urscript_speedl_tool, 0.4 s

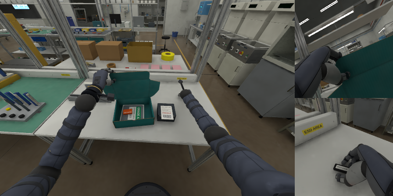R 309 579 669, -22 79 58, 92 -3 38, 18, tips 17 21 125, 15 65 126, 6 44 74, -10 40 66, -21 39 59. L -192 296 493, 25 51 82, 6 84 -54, 13, tips 15 -32 124, 23 -61 125, 7 -59 125, -10 -40 66, -21 -39 60. Base. Camera 593, 0 68 73, 100 0 0

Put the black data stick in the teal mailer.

speedl(in_tool([0.000, 0.000, 0.000, 0.00, 0.00, 0.00]), a=5) # right
rq_move(255) # right
set_thumb([0.002, 0.014, 0.001]) # right
set_index([0.003, -0.018, 0.000]) # right
set_middle([0.000, 0.000, 0.000]) # right
set_ring([0.000, 0.000, 0.000]) # right
set_little([0.000, 0.000, 0.000]) # right
speedl(in_tool([0.004, 0.023, -0.008, 0.68, 0.00, 0.24]), a=5) # left
rq_move(255) # left
set_thumb([-0.002, -0.003, -0.001]) # left
set_index([-0.002, 0.003, 0.001]) # left
set_middle([0.000, 0.000, 0.000]) # left
set_ring([0.000, 0.000, 0.000]) # left
set_little([0.000, 0.000, 0.000]) # left
set_base([0.000, 0.000, 0.000])
